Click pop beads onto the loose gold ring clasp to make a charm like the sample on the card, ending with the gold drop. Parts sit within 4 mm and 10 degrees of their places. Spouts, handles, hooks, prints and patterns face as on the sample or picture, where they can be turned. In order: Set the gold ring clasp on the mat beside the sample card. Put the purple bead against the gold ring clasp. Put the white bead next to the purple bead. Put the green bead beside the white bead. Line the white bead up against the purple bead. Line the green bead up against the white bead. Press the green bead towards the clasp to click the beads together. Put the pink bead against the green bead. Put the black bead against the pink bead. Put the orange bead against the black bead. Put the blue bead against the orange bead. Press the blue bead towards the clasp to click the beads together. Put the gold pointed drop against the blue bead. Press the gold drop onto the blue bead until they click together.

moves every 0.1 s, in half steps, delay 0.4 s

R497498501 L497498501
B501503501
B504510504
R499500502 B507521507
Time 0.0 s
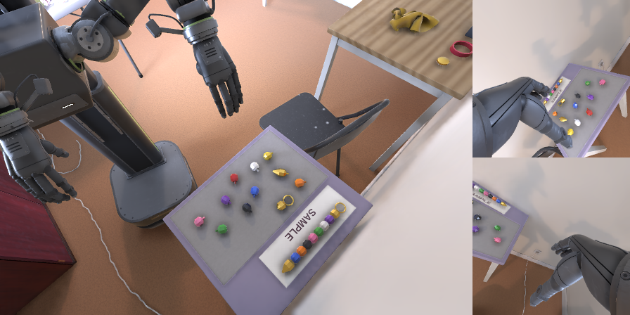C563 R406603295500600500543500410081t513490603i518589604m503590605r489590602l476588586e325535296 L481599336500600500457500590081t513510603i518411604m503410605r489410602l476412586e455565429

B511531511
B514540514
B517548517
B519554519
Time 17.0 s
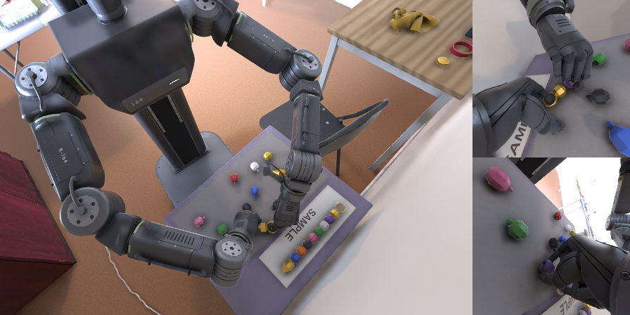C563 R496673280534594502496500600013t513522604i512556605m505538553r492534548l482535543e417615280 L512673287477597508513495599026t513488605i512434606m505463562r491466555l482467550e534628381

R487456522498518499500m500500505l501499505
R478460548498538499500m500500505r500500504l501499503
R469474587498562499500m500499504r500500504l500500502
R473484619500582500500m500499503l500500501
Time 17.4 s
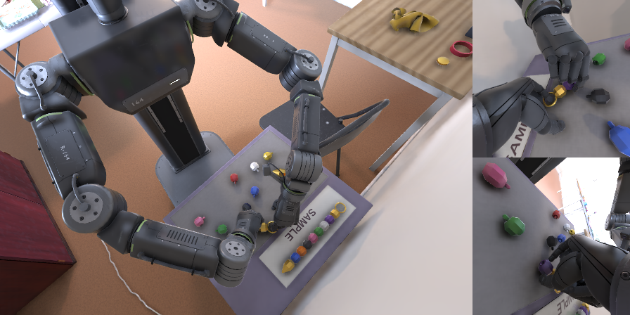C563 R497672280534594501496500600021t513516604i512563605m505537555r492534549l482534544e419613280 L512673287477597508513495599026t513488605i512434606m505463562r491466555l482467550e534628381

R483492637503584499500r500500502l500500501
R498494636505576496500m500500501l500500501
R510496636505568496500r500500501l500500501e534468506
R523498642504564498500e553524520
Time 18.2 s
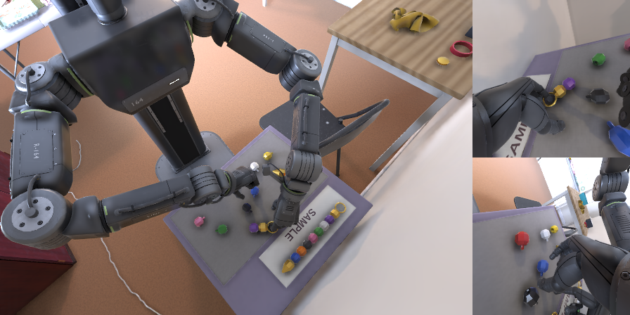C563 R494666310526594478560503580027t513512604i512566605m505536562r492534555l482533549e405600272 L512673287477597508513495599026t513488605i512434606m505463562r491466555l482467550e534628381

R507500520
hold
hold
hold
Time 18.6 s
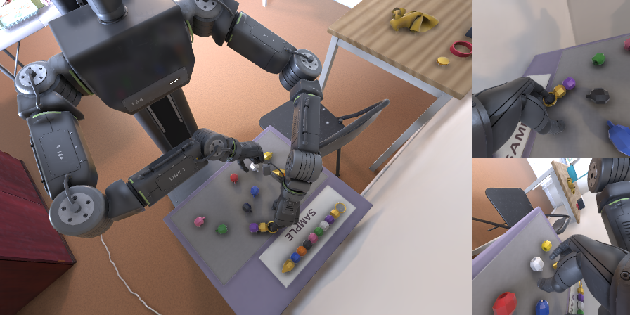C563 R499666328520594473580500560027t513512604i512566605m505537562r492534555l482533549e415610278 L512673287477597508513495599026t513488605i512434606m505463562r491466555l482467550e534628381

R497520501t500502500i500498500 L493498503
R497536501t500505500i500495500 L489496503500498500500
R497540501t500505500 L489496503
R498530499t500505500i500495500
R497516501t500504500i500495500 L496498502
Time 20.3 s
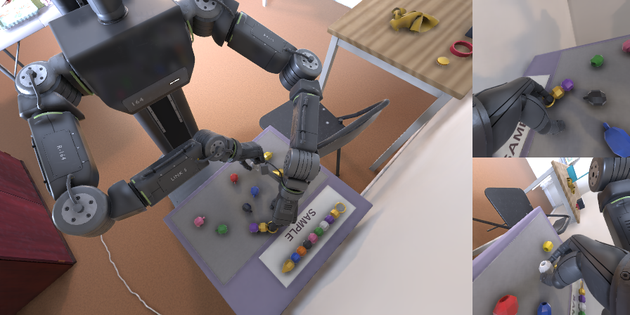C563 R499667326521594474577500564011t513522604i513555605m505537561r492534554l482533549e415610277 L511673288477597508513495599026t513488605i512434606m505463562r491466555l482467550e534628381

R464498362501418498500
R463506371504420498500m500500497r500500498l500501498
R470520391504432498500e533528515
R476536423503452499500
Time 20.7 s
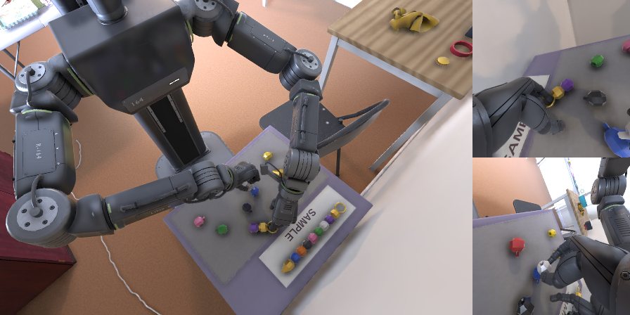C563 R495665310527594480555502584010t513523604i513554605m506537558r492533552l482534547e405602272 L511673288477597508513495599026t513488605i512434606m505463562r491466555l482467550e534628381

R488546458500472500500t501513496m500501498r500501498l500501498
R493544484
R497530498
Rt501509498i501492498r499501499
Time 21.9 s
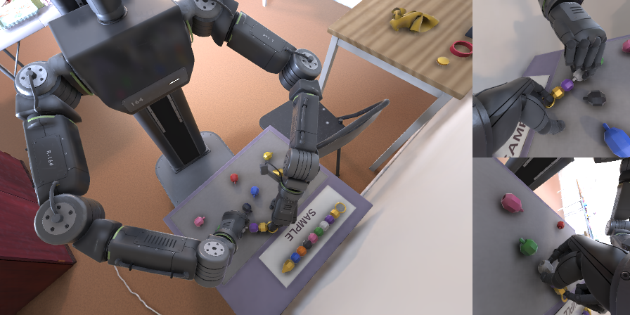C563 R488672280534594502497500600011t512523604i513555605m506538552r491535547l482535543e407613275 L511673288477597508513495599026t513488605i512434606m505463562r491466555l482467550e534628381

R512502503500498500500t500497500i500501500 L510498494500552500500
R505498503t500495500i500505500m500500501r500500501l500500501 L508496495500552500500
R501484503t500492500i500509500m500499505r500499502l500499503e507484500 L504496498498538499500
R495466501r500499504l501497503e502470492
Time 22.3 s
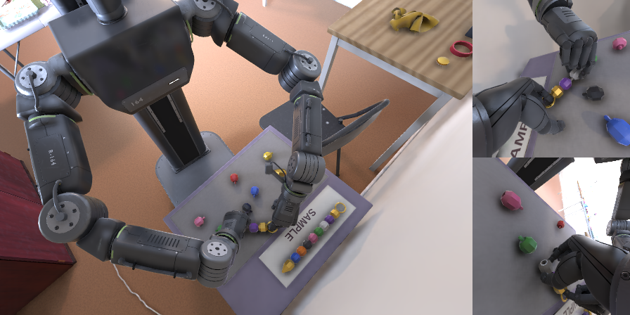C563 R489672280534594502495500600013t512522604i512557605m506538552r492535547l482535542e410613276 L512673288478597511527495596027t513488605i512434606m505463562r491466555l482467550e533628379

R471456501498492508500m500500505l500499503e497454486
R443458501497482517500t500498501m500500505r500501504e486448485 L499498502500502500500
R420474501496476526500m500500505r500501504l500500501e488442486
R411492501497474528500l500500501e490448489
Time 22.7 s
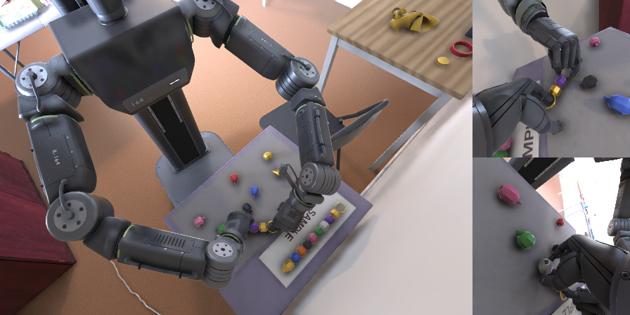C563 R491672280534594502494499600020t512517604i512562605m506537554r492534548l482535544e412613277 L513673287482597517553495585027t513488605i512434606m505463562r491466555l482467550e530627372

R433500499498480522500l500500501
R461502500499488513500r500500501l500500501
Rl500500501
Rl500500501 L499500502
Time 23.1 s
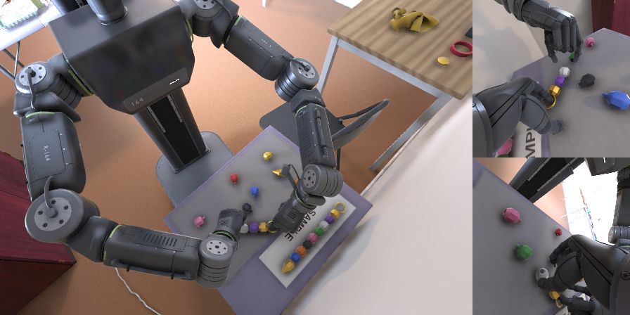C563 R484666280527596503487501599027t512513605i512566605m506537561r492534553l482534547e409605274 L514673287483597517556495583027t513488605i512434606m505463562r491466555l482467550e530626371

Rl501499502
hold
Rl501500501
Rl500500501
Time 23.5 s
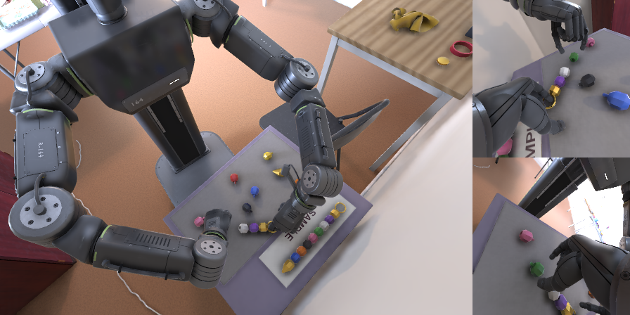C563 R475667280517598504478500598027t512513605i512566605m506537562r492534555l481533548e408600273 L514673287483597518556495583027t513488605i512434606m505463562r491466555l482467550e530626371

R498498503
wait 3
R499518502t500505500i500495500e511504504
R499536502e519508507
R499540502t500505500i500495500e521508508
R499530502t500505500i500495500e513514505
Rt500505500i500495500e505512503
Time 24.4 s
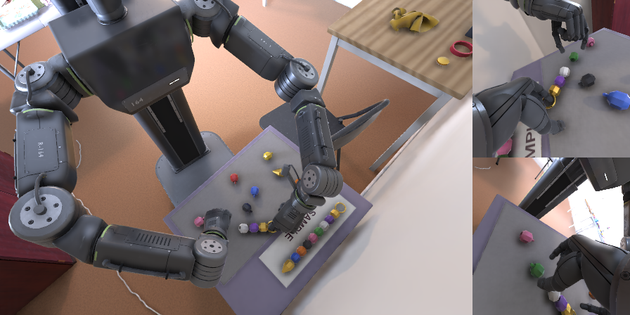C563 R475667280517598504478500598027t512513605i512566605m506537562r492534555l482533550e408600273 L514673287483597518556495583027t513488605i512434606m505463562r491466555l482467550e530626371

Rt500505500i500495500
Rt500506500i500495500
R497498501t500505499i500495500
R497482501t500503499i500497499
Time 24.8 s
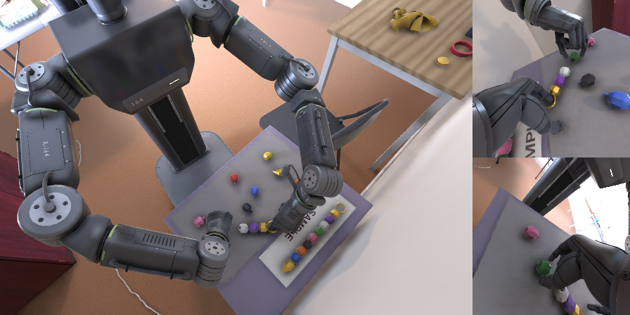C563 R475672280517599504478499598018t512518605i512561605m506537562r492534555l482533550e410601274 L514673287483597518556495583027t513488605i512434606m505463562r491466555l482467550e530626371

R499466502498504499500t501507498i501492498m500500499r500500499l500500499
R501450503496520500500t501512496i502488496m500500497r500500497l501500498e477464491
R501448503491544499500t501514496i502487496
R502462504486574501500t501514496i502486496m500500497l501500498
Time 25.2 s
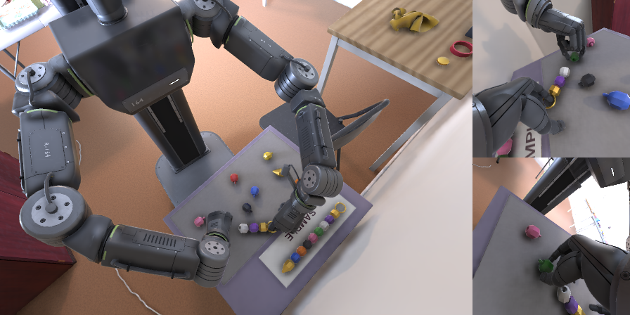C563 R475673280517598504478500598012t512523605i512556606m506537562r492534555l482533550e410602274 L514673287483597518556495583027t513488605i512434606m505463562r491466555l482467550e530626371

R504480505483602501500m500500497r500500498l501500498
R509492505484618504500r500500498
R510496506486626503500m500500497r500500498l500500498e474426501
R513496505490628506500e498414511
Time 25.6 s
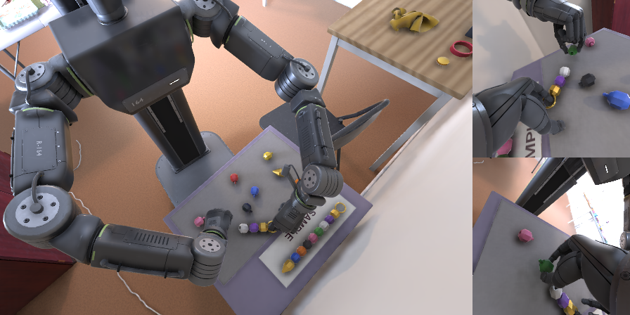C563 R475668280517598502484501599010t512523604i513555605m506537560r492534553l482533549e406597273 L514673287483597518556495583027t513488605i512434606m505463562r491466555l482467550e530626371

R513496505492624505500m500500498r500500498l500500498e531396526
R511496504496610502500m500500498r500500498
R510496503500594500500
R506498501500582500500e577414558
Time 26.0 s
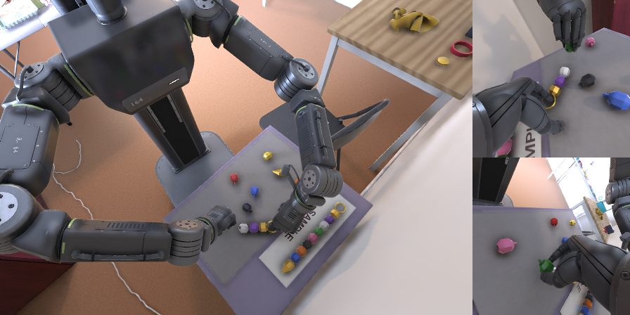C563 R476664280508598481547513587010t512523604i513555605m506537557r492534551l483533546e397588271 L514673287483597518556495583027t513488605i512434606m505463562r491466555l482467550e530626371

R503498502502582501500m500501498r500501499l500501499e546462532
R506500501500592500500e501522491
R508498498499606497500e476574462
R511498493495618492500e473600456
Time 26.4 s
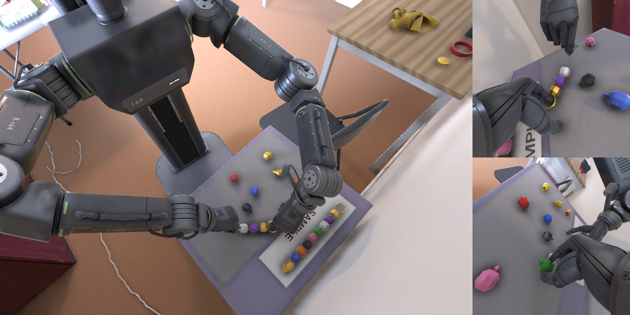C563 R478664280491597477590517540010t512523604i513555605m506537554r492534549l482533544e405570277 L514673287483597518556495583027t513488605i512434606m505463562r491466555l482467550e530626371

R510496492494626490500r499501499l500501499e502592473
R509496493491628488500e531562495
R508496498488628488500e564532517
R507498500486628489500e583514533
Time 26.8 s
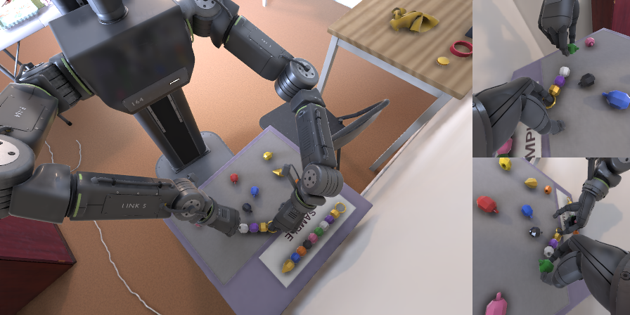C563 R479665281480597485598519491011t512523604i513555605m506538552r492535548l482534544e408568278 L514673287483597518556495583027t513488605i512434606m505463562r491466555l482467550e530626371

R506504501483622490500e597500549
R506518501482604494500e595500555
R503534502485578498500e586510551
R501546503491546499500e560522536
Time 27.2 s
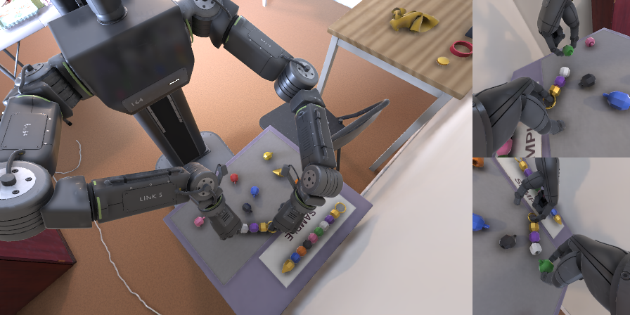C563 R480664279479598496568512428011t512523604i513555605m506538552r491536547l482535543e411580276 L514673287483597518556495583027t513488605i512434606m505463562r491466555l482467550e530626371

R499546502e537528520
R497530501
R497514501
hold
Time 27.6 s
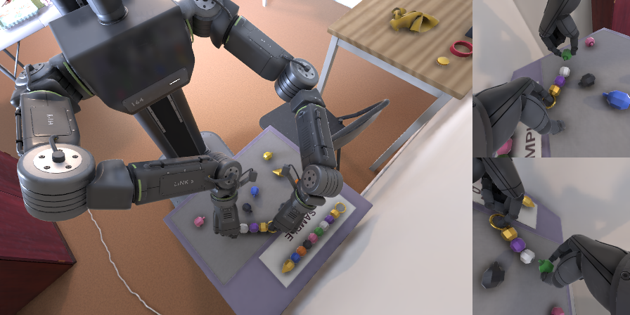C563 R482666279482598500519503402011t512523604i513555605m506538552r491536547l482535543e426580284 L514673287483597518556495583027t513488605i512434606m505463562r491466555l482467550e530626371

hold
hold
hold
L506502501
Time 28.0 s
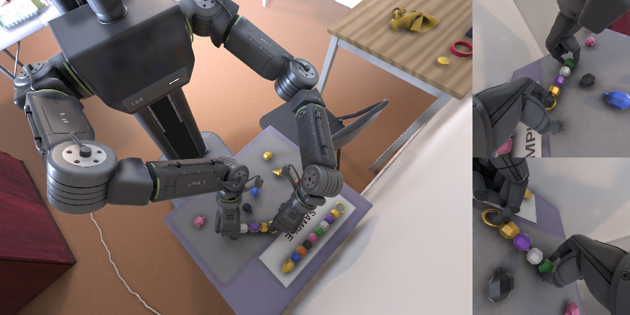C563 R482673279482598500504500400011t512523604i513555605m506538552r491536547l482535543e430584286 L514673287483597518556495583026t513488605i512434606m505463562r491466555l482467550e530626371

L515504502
L521504501
L521502501
L516498500
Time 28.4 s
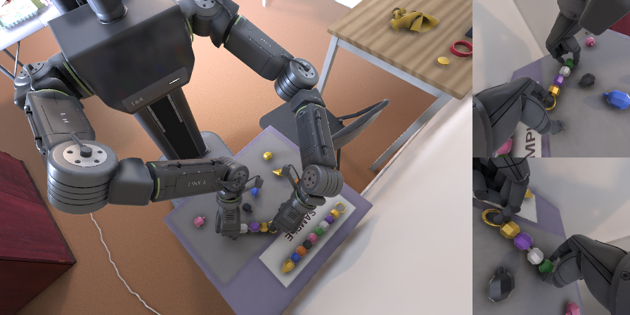C563 R482673280482598499505500400011t512523604i513555605m506538552r491536547l482535543e430584286 L514673287483597518556495583026t513488605i512434606m505463562r491466555l482467550e530626371

hold
L499498502
L492496502
L483496501
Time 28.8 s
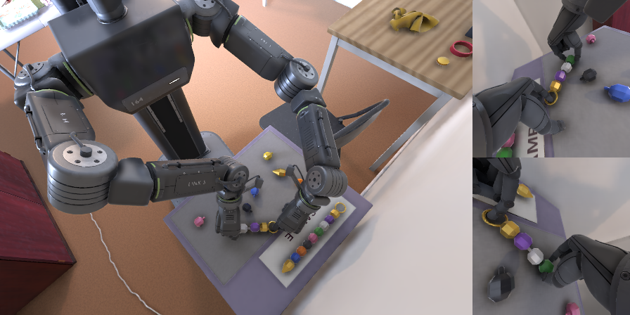C563 R482673279482598499505500400011t512523604i513555605m506538552r491536547l482535543e430584286 L517674287483597518556495583027t513488605i512434606m505463562r491466555l482467550e530626370

L477494503
L482494503
hold
hold
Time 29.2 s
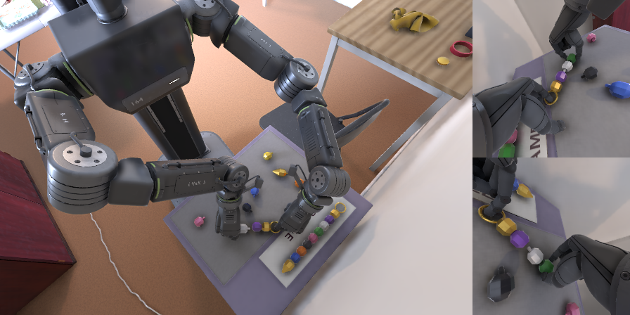C563 R482673279482598499505500400011t512523604i513555605m506538552r491536547l482535543e430584286 L518674287483597518556495583027t513488605i512434606m505463562r491466555l482467550e530626370

L497498501
hold
hold
R501500503500504500500
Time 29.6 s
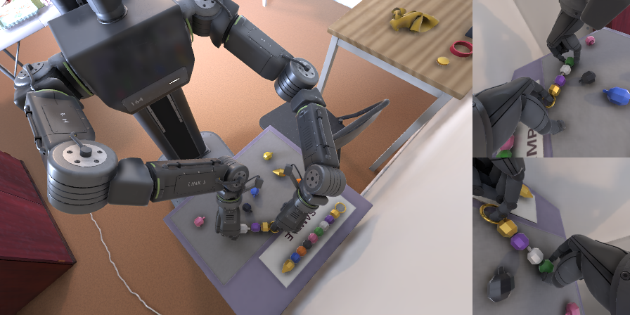C563 R482673279482598499505500400011t512523604i513555605m506538552r491536547l482535543e430584286 L515673287483597518556495583027t513488605i512434606m505463562r491466555l482467550e530626371

R503500502500508500500
R504500505500508500500
R504500505500506500500
hold
R501498503
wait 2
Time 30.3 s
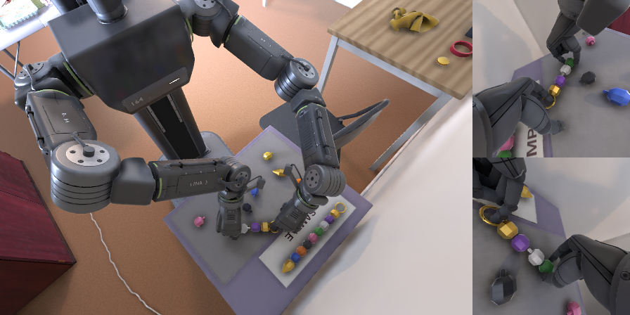C563 R483673280482598500502500400011t512523604i513555605m506538552r491536547l482535543e431584286 L515673287483597518556495583027t513488605i512434606m505463562r491466555l482467550e530626371

hold
hold
hold
hold
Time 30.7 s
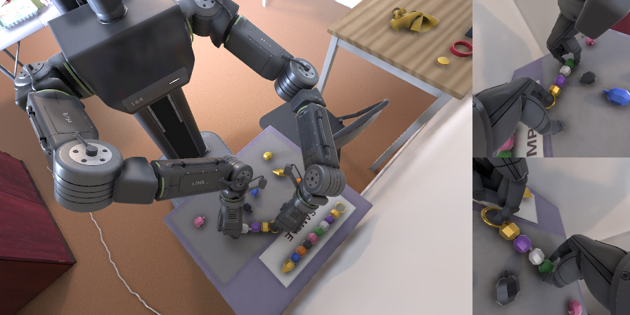C563 R483673280482598500500500400011t512523604i513555605m506538552r491536547l482535543e432585287 L515673287483597518556495583027t513488605i512434606m505463562r491466555l482467550e530626371

hold
hold
hold
hold
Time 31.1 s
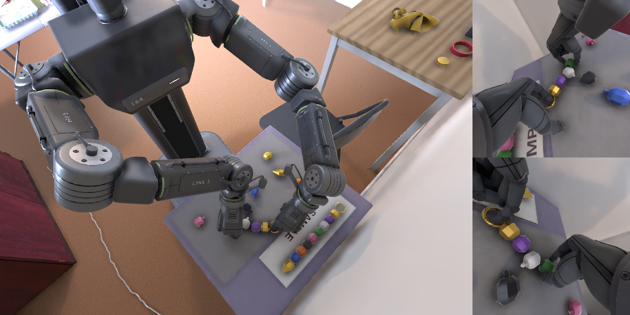C563 R483673280482598500500500400011t512523604i513555605m506538552r491536547l482535543e432585287 L515673287483597518556495583027t513488605i512434606m505463562r491466555l482467550e530626371

hold
hold
hold
hold
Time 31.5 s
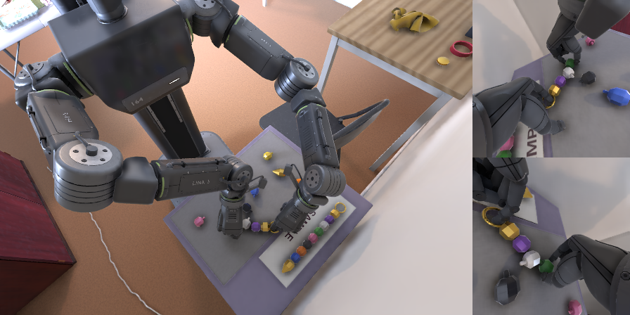C563 R483673280482598500500500400011t512523604i513555605m506538552r491536547l482535543e432585287 L515673287483597518556495583027t513488605i512434606m505463562r491466555l482467550e530626371

hold
hold
R484500500t502511497i502488496
R471500501t501505499i501495499
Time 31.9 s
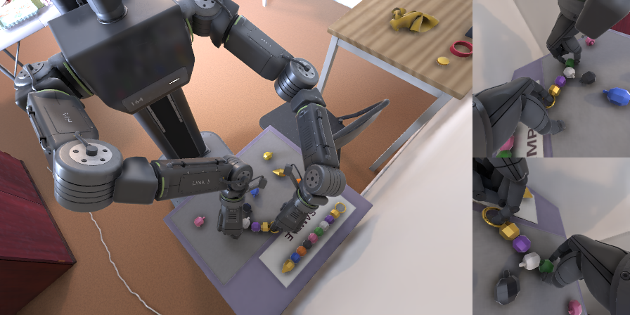C563 R483673280482598500500500400011t512523604i513555605m506538552r491536547l482535543e432585287 L515673287483597518556495583027t513488605i512434606m505463562r491466555l482467550e530626371

R462500501t500499500i500501500
R465498500
R477498500500502500500t500498500i500502500
R487496499t500498500i500502500
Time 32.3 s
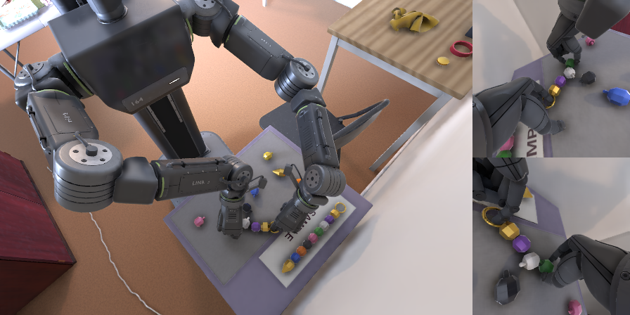C563 R483673280482598500500500400011t512523604i513555605m506538552r491536547l482535543e431585287 L515673287483597518556495583027t513488605i512434606m505463562r491466555l482467550e530626371

R495482501t500496500i500504500e496482502
R499466502499498497500t500492500i500509500m500499504r500498502l501498502e499468506
R511456504499492490500m500499505r500499505l500499504e492460505
R525458508501482479500r500499504e485466498
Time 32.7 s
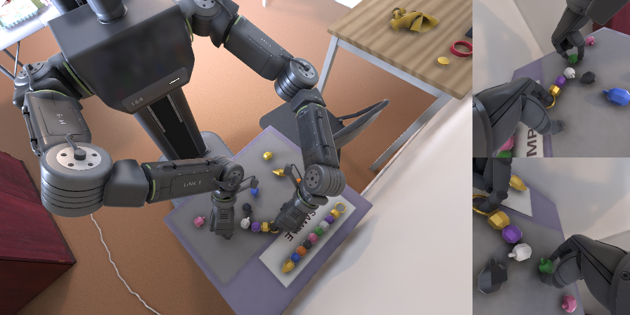C563 R478673280482598500500500400013t513522604i512557605m506538552r491536547l482535543e428583285 L515673287483597518556495583027t513488605i512434606m505463562r491466555l482467550e530626371

R546472513504470465500m499500505l500500502e475484487
R558486516506462455500t500499500m499500505r500500502l500500503e460518469
R559498514509462454500e454544461
R547506512507468460500r500500502e457558463
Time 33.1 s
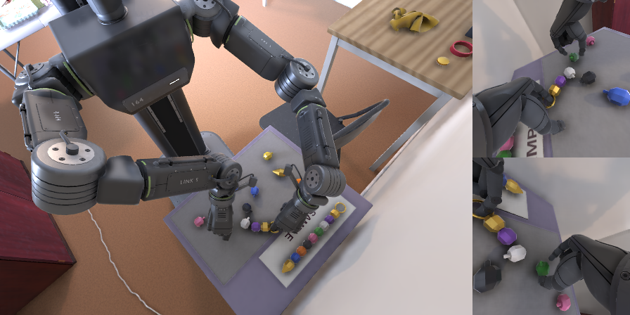C563 R478669280484599500501500400024t513515605i512565605m506537555r491534549l482533545e427579285 L515673287483597518556495583027t513488605i512434606m505463562r491466555l482467550e530626371

R529506506506480474500m500500501r500500502e469544474
Rl501500501
Rr500500502
hold
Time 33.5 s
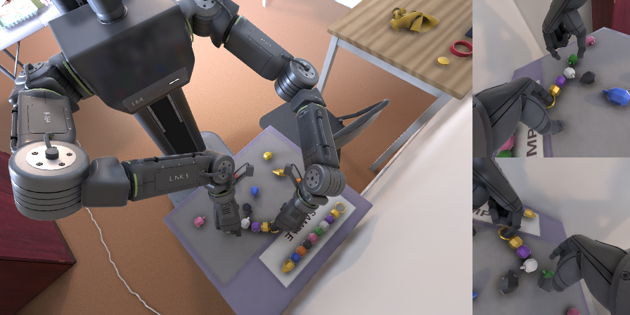C563 R487666283505600502519500402026t513513604i513566605m505537561r491534553l482533548e422579281 L515673287483597518556495583027t513488605i512434606m505463562r491466555l482467550e530626371

hold
hold
hold
hold
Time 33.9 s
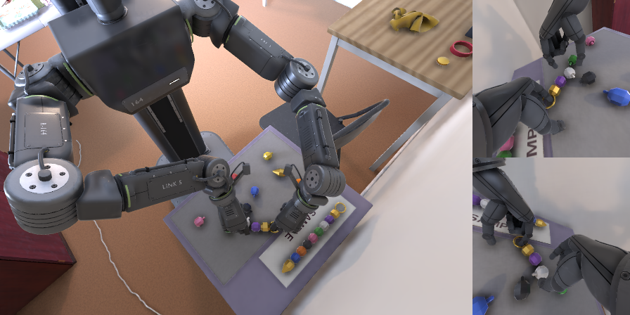C563 R491666283516599505528500404027t513513604i513566605m505537562r491534555l482533550e418584278 L515673287483597518556495583027t513488605i512434606m505463562r491466555l482467550e530626371

R498500499
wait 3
R497518501t500503500i500497500
R497536501t500505500i500495500e504538498
R497540501t500505500i500495500e504540498
R497530501t500505500i500495500e501530498
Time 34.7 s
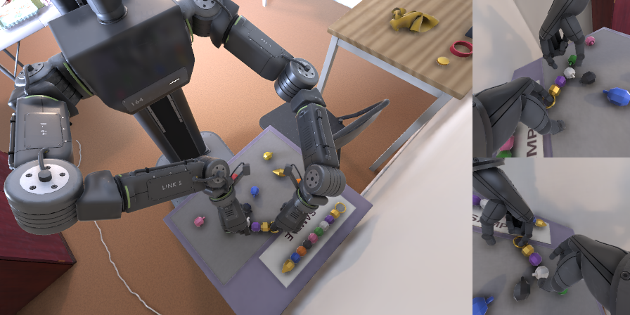C563 R492667283516598505528501404027t513513604i513566605m505537562r491534555l482533550e418584278 L515673287483597518556495583027t513488605i512434606m505463562r491466555l482467550e530626371

R499514502498500499500t500504500i500495500e503518499 Le500496496
Rt500504500i500495500
Rt500504500i500495500
R497496501t500504500i500495500
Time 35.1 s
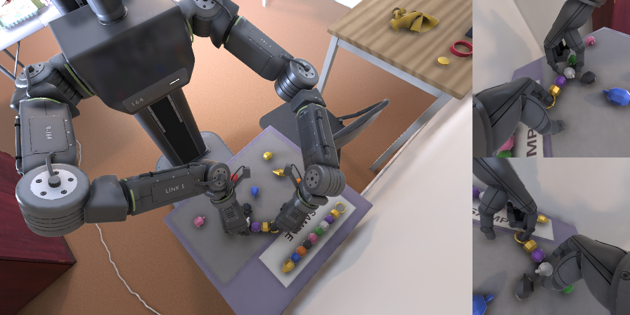C563 R491672283516599505528501404020t513517605i513562605m505537562r491534555l482533550e418588278 L515673287483597518556495583027t513488605i512434606m505463562r491466555l482467550e530626371

R497482501t500501500i500498500
R497464501500504500500t501506498i501493498r500500499
R497452501500520500500t501511497i502488497m500500497r500500497l500500498
R496448500500540500500t501514496i502487496e514474511
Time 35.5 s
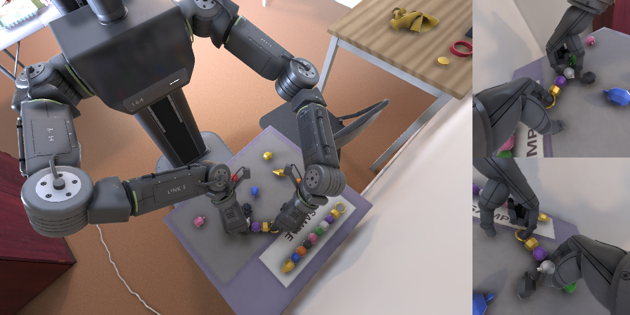C563 R491673283517599505528500404014t513521605i513558606m505537562r491534555l482533550e418590278 L515673287483597518556495583027t513488605i512434606m505463562r491466555l482467550e530626371

R492462498500570500500e545470529
R490480497500594500500t501514496i501487496m500500497r500500498l501500498e575468550
R490492494499612502500r500500498e593462570
R491500495499616502500m500500497r500500498l501500498e600466583
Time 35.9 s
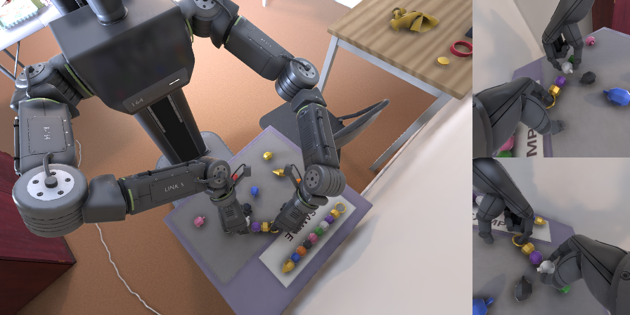C563 R491668283517598504522500403012t513522604i513556605m505537560r492534554l482533549e418588278 L515673287483597518556495583027t513488605i512434606m505463562r491466555l482467550e530626371

R493512496499602502500e585484576
R495528497498580499500m500500498r500500498l500500498e567504563
R496542500498550499500e546530539
R496546500m500500498r500501498l500500498e525540517
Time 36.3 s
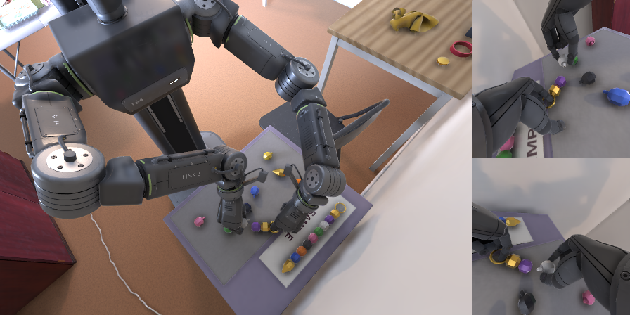C563 R490664282517599497479501402012t513522604i513556605m505537557r492534552l482533547e427582284 L515673287483597518556495583027t513488605i512434606m505463562r491466555l482467550e530626371

R496534500
hold
R497506501m500501499r500501499l500501499
hold
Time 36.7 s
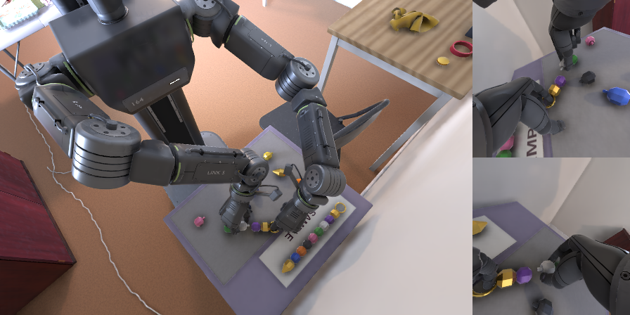C563 R489669281513598488433500426012t513522604i512556605m505537555r492534549l482533545e439581295 L515673287483597518556495583027t513488605i512434606m505463562r491466555l482467550e530626371

hold
hold
R503500502501496503500i502486496r500501499l500501500
R511500502501492503500
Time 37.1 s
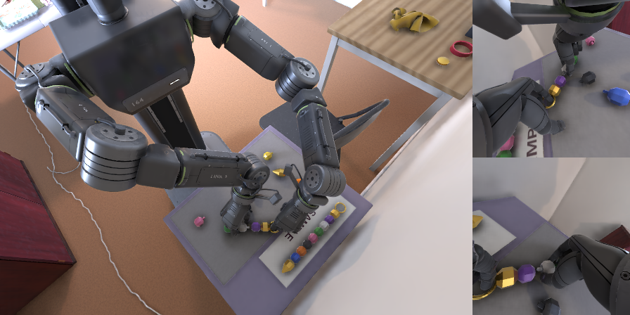C563 R489673281513598488432500427012t513522604i512556605m505537553r492535548l482534543e440585295 L515673287483597518556495583027t513488605i512434606m505463562r491466555l482467550e530626371

R515500502
R513498501
R509498501
hold
hold
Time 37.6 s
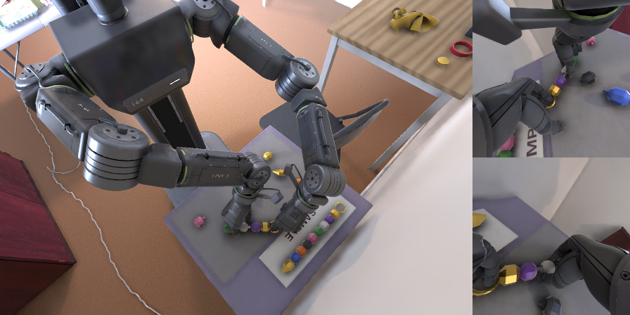C563 R490673281512599489434499425012t513522604i512556605m505538553r492536547l482535543e441586296 L515673287483597518556495583027t513488605i512434606m505463562r491466555l482467550e530626371

hold
R500500500t500510498i502490498
Rt500503499i501496499
Rt500499500i500501500
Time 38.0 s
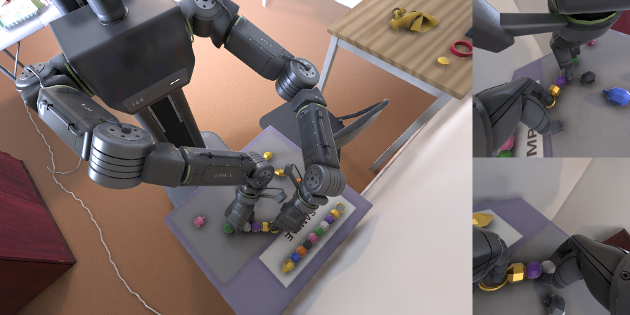C563 R492673281512599489434499425012t513522604i512556605m505538553r492536547l482535543e442587297 L515673287483597518556495583027t513488605i512434606m505463562r491466555l482467550e530626371

Rt500499500
Rt501498500i500502500
R499496502t500498500i500502500
R499480502t500494500i500506500m500500501r500499501l500499501e500482504
R496464500500496500500t500493500i500508500m500499504l500500502e495466501
R484456500500480500500i500506500m500498506r500498505l500499503e479456485
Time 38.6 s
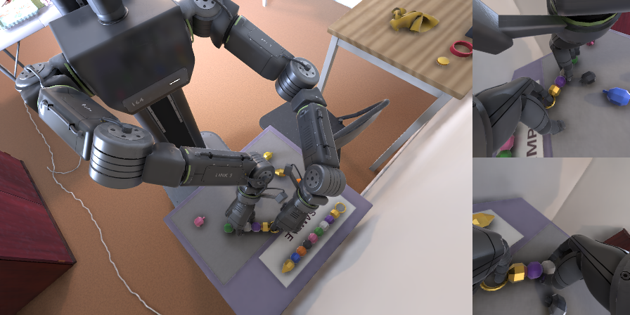C563 R492673281512599489434499425015t512520604i512558605m505538553r492536547l482535543e442587297 L515673287483597518556495583027t513488605i512434606m505463562r491466555l482467550e530626371

R469460498500458500500m500499506r500499504l501498504e449460456
R449472495500428500500m500500505l501498504e421458434
R434486493501406498500r500500502l500500502
R435498496501406498500m500500502l500500501e398472430
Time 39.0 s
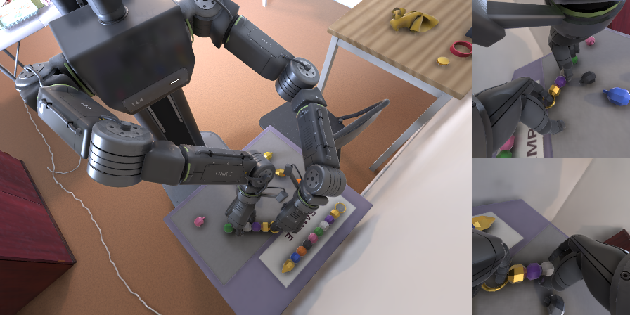C563 R493671281512599489435499424022t513516604i512563606m505538554r492535548l481535544e442584297 L515673287483597518556495583027t513488605i512434606m505463562r491466555l482467550e530626371

R444504499501420498500r500500502l500500502e405498436
R466506503501450498500m500500501e433512456
Rr500500502
hold
